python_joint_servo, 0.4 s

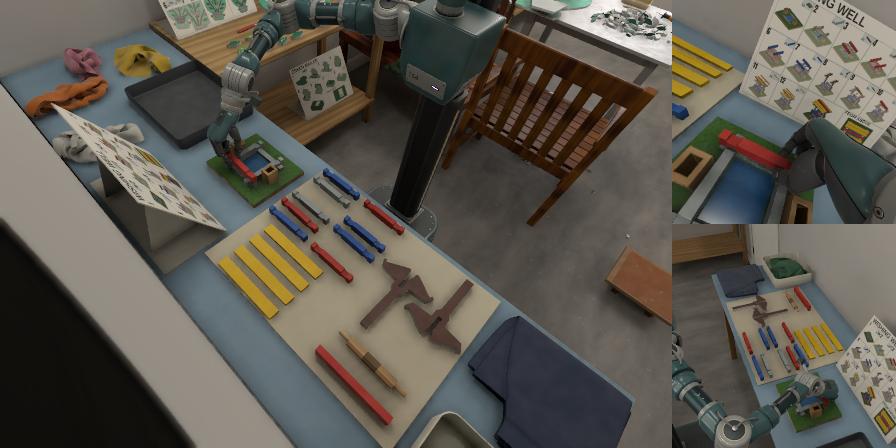R joints 66 67 -76 95 69 -45 39, 595 -284 67, -1 23 -97, 100 -2 -1, 5, tips 15 32 125, 16 60 126, 7 44 71, -9 41 64, -21 39 57. Torso joints 638. Base. Camera 958 439 835, -44 -36 -82, -70 72 6
arm.servo_j([1.151, 1.167, -1.326, 1.666, 1.211, -0.794, 0.675])
arm.gripper.move(0.005)
arm.move_thumb(0.015, 0.032, 0.125)
arm.move_index(0.016, 0.060, 0.126)
arm.move_middle(0.007, 0.044, 0.071)
arm.move_ring(-0.009, 0.041, 0.064)
arm.move_little(-0.021, 0.039, 0.057)
torso.move(0.638)
base.move(0.000, 0.000, 0.000)

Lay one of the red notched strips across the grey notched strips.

arm.servo_j([1.130, 1.159, -1.331, 1.653, 1.198, -0.768, 0.676])
arm.gripper.move(0.002)
arm.move_thumb(0.015, 0.034, 0.123)
arm.move_index(0.016, 0.058, 0.125)
arm.move_middle(0.007, 0.044, 0.072)
